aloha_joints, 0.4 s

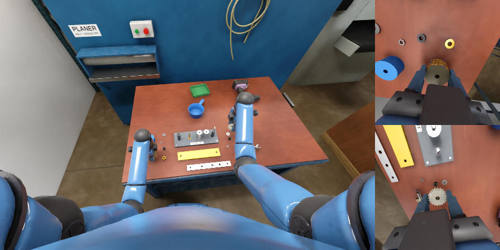R joints 7 27 85 0 -112 -103, 581 -276 147, -1 0 -100, 99 11 -1, 44. L joints 0 1 102 0 -103 -84, 440 216 43, 0 0 -100, -99 -11 0, 55. Torso joints 830. Base. Head 0 55. Camera 103 0 845, 57 0 -82, 0 -100 0
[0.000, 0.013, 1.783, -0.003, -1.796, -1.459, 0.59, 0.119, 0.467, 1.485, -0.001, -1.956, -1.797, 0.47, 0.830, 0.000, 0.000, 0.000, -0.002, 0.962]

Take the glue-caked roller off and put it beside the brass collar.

[0.001, 0.006, 1.745, -0.003, -1.748, -1.459, 0.48, 0.119, 0.466, 1.486, -0.001, -1.956, -1.797, 0.37, 0.830, 0.000, 0.000, 0.000, -0.003, 0.962]
